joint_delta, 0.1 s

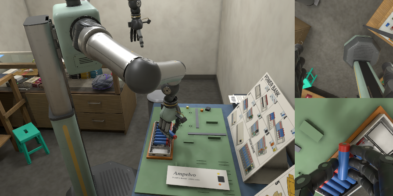R joints 68 78 -94 126 -71 -18 -62, 337 -363 69, 0 1 -100, -95 -30 0, 14, tips 0 -17 145, 23 18 146, 0 15 146, -23 12 146. L joints -28 133 30 130 -61 25 -113, 415 298 302, 0 0 -100, 0 -100 0, 126, tips 0 76 145, 23 -74 147, 0 -74 147, -23 -74 147. Torso joints 795. Base. Camera 0 -1123 735, 26 83 -50, 94 -34 -7

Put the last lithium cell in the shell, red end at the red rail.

R479539492528522484286487t500509497i500498499m500493497r500495498 L500500500500500499500500 B500500500
